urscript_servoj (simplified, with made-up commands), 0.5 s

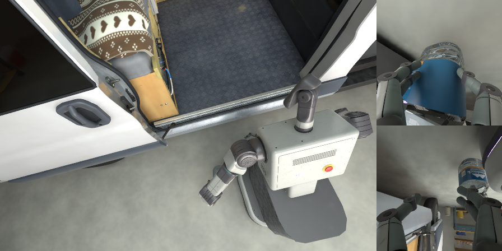R joints 54 31 -104 98 -11 -20 -61, 368 94 311, 12 71 -69, -99 7 -11, 70, tips 0 -44 145, 12 43 146, -12 43 146. L joints -1 40 -50 49 5 35 -76, 146 407 108, 29 -49 -82, 69 71 -17, 70, tips 0 44 145, 12 -42 147, -12 -44 147. Torso joints 15. Camera -10 424 1854, 39 6 -92, -22 -96 -15
right: servoj([0.9451, 0.5484, -1.8136, 1.7019, -0.1864, -0.3486, -1.0651])
right: rq_move(114)
right: set_thumb([0.000, -0.044, 0.145])
right: set_index([0.012, 0.043, 0.146])
right: set_middle([-0.012, 0.043, 0.146])
left: servoj([-0.0182, 0.7061, -0.8729, 0.8511, 0.0789, 0.6090, -1.3198])
left: rq_move(113)
left: set_thumb([0.000, 0.044, 0.145])
left: set_index([0.012, -0.042, 0.147])
left: set_middle([-0.012, -0.044, 0.147])
set_torso([0.015])

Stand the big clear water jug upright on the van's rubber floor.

right: servoj([0.9429, 0.5481, -1.8122, 1.6984, -0.1868, -0.3457, -1.0645])
right: rq_move(113)
left: servoj([-0.0016, 0.6888, -0.8459, 0.9650, 0.0608, 0.4698, -1.2830])
left: rq_move(131)
left: set_thumb([0.000, 0.039, 0.145])
left: set_index([0.012, -0.039, 0.146])
left: set_middle([-0.012, -0.043, 0.147])
